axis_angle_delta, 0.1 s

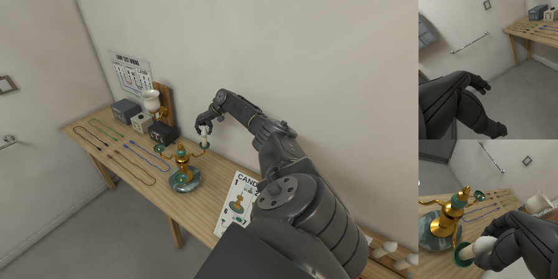R 521 -571 1064, -2 -1 -100, 91 42 -2, 27, tips 12 14 104, 21 55 106, 5 53 106, -9 33 55, -18 33 50. L 404 301 1097, 0 -28 -96, -100 -1 0, 65, tips 13 -1 104, 20 -78 106, 5 -78 105, -8 -34 55, -18 -33 50. Base. Head -53 41. Camera 105 -67 1594, 45 -60 -66, -79 -61 0

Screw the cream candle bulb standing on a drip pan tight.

right position: -0.2 0.0 0.0; rotation: 0.00 -0.01 -1.00 27.3; gripper: 1.1; thumb: 0.1 0.8 -0.1; index: -0.1 -0.6 -0.2; middle: 0.0 -0.3 -0.2; ring: 0.0 0.0 -0.1; little: 0.0 0.0 0.0
left position: -0.1 0.0 0.0; rotation: 0.68 -0.73 -0.01 0.1; gripper: 6.5; thumb: 0.0 0.0 0.0; index: 0.0 0.1 0.0; middle: 0.0 0.0 0.0; ring: 0.0 0.0 0.0; little: 0.0 0.0 0.0
base: 0.0 0.0 0.0
